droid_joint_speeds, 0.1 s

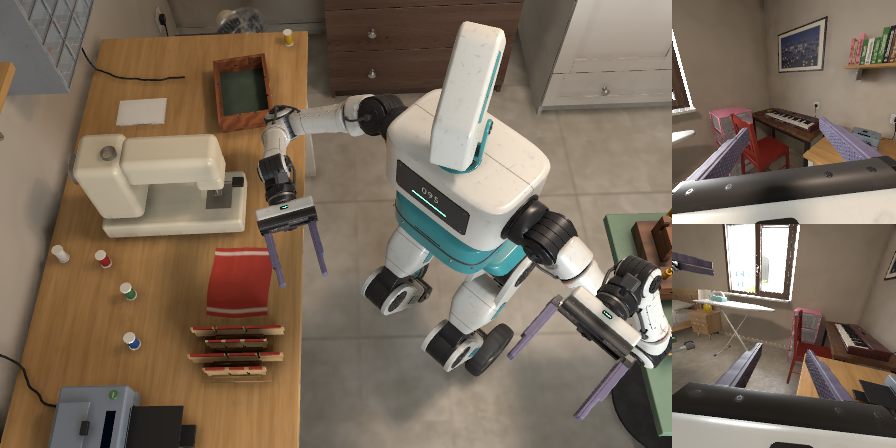R joints 32 55 -19 130 -90 42 -9, 459 -77 246, 48 86 -17, 87 -49 -5, 80. L joints -11 58 87 144 -96 82 30, 345 423 397, 100 1 -7, 2 -99 13, 128. Torso joints 257. Base. Camera 782 441 1463, -33 -39 -86, -72 69 -5

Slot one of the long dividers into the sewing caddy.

[0.53, -0.55, -0.51, -0.16, -1.70, 0.79, 1.91, 0.47, -0.01, -0.03, -0.02, 0.01, -0.01, -0.01, -0.01, 0.00, 0.007, 0.000, 0.000, 0.00]
